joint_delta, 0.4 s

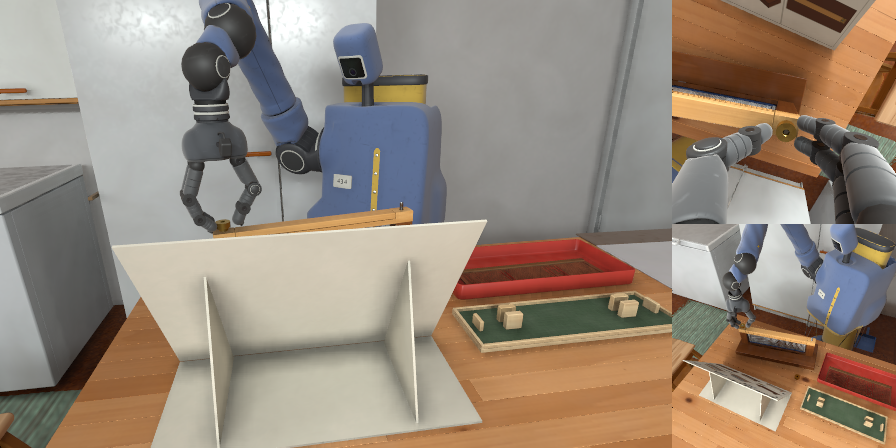R joints 155 9 -147 105 -36 52 -139, 717 -74 1042, 0 -1 -100, 73 -68 0, 30, tips 0 -27 176, 15 26 178, -15 25 178. Torso joints 450. Base. Camera 1318 403 1283, -87 -36 -33, -37 93 -2

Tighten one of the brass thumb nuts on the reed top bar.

R495506509498485498470492t500504500i500496500m500496500 B500500500
